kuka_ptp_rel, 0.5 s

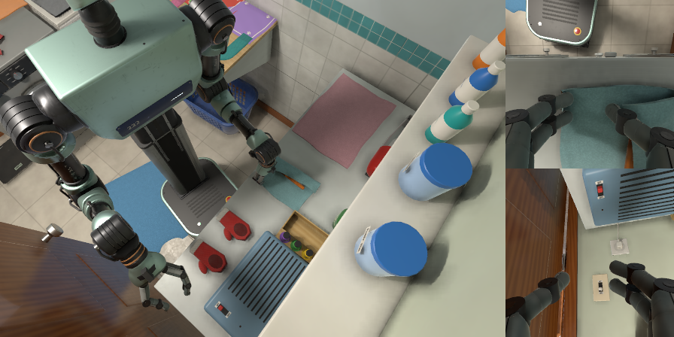R joints -4 12 137 7 -83 -81, 511 -260 1211, 77 0 -64, 0 100 0, 45, tips 0 -32 145, 12 31 146, -12 30 146. L joints -15 -2 102 -2 -87 -83, 328 229 889, 0 0 -100, -13 99 0, 36, tips 0 26 145, 12 -27 146, -12 -27 146. Torso joints 938. Base. Camera 617 -85 2033, -28 24 -93, 65 76 0

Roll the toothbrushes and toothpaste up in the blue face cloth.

R: GRIP(45.4)
L: PTP_REL {A1 1.65, A2 0.31, A3 -1.89, A4 0.77, A5 0.17, A6 0.08}
L: GRIP(39.9)
L: SET_thumb({thumb_x 0.0, thumb_y 1.8, thumb_z 1.1})
L: SET_index({index_x 0.0, index_y -1.9, index_z 1.1})
L: SET_middle({middle_x 0.0, middle_y -1.9, middle_z 0.6})
